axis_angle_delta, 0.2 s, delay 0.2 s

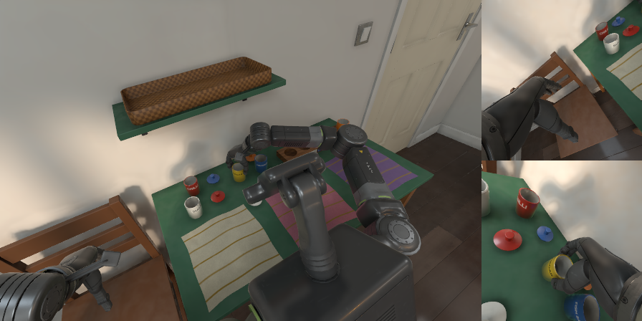R 642 -58 804, 0 0 -100, 91 42 0, 47, tips 15 17 124, 24 78 125, 6 79 125, -10 40 58, -21 40 53. L 384 412 923, 0 0 -100, -100 0 0, 96, tips 15 12 123, 21 -106 124, 4 -106 125, -13 -107 122, -28 -104 102. Base. Camera 46 190 1416, 69 -30 -66, -48 -87 -10

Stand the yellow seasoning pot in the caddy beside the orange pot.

right position: -1.6 -0.6 3.9; gripper: 3.2; thumb: 0.2 1.8 -0.3; index: -0.1 -1.0 -0.1; middle: 0.0 -0.7 -0.1; ring: -0.1 0.2 -0.2; little: 0.0 0.1 -0.2
left position: 0.0 0.0 0.0
base: 0.0 0.0 0.0
